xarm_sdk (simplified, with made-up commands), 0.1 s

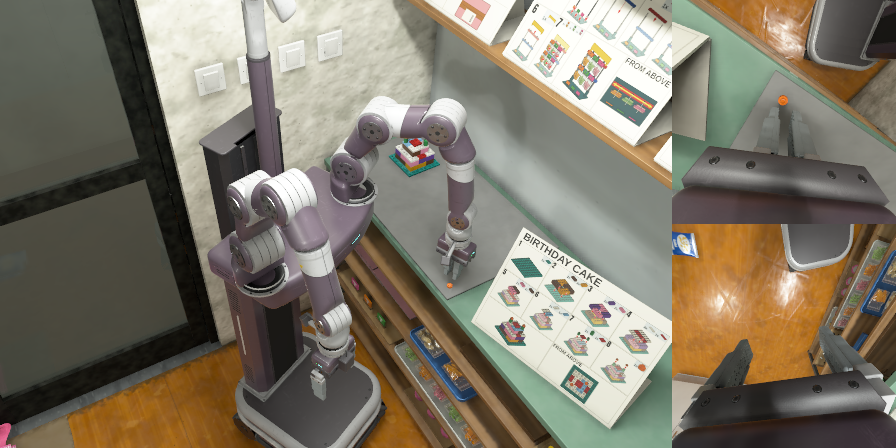R 327 -254 965, 0 0 -100, 0 100 0, 94. L 356 252 880, 0 1 -100, -100 3 0, 17. Base. Camera 821 -866 2231, -44 56 -70, 80 60 -2
right.set_servo_cartesian([326.5, -254.4, 964.9, -180.0, -0.1, -180.0])
right.set_gripper_position(850)
left.set_servo_cartesian([355.9, 251.6, 880.4, 179.9, 0.3, -91.7])
left.set_gripper_position(154)
base.move(0.0, 0.0, 0.0)

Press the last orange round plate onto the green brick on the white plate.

right.set_servo_cartesian([326.5, -254.2, 964.9, -180.0, -0.1, -180.0])
left.set_servo_cartesian([359.7, 248.8, 875.6, 180.4, 0.0, -92.0])
base.move(-0.1, 0.0, 0.0)
